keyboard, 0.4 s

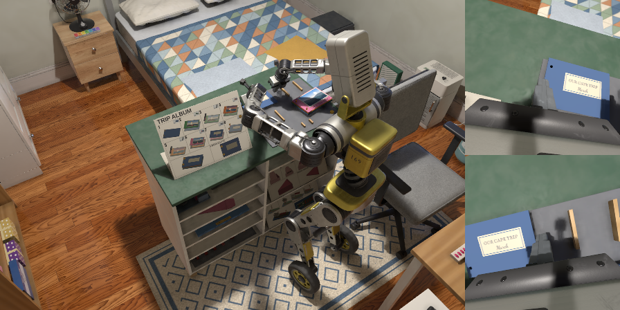R 197 1366 1694, -17 94 30, 87 0 49, 0. L 21 1342 1566, -34 78 53, 85 1 53, 0. Base. Camera 2245, -2 75 66, 100 3 0

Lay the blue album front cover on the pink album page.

L> a17 f21 w15 e2
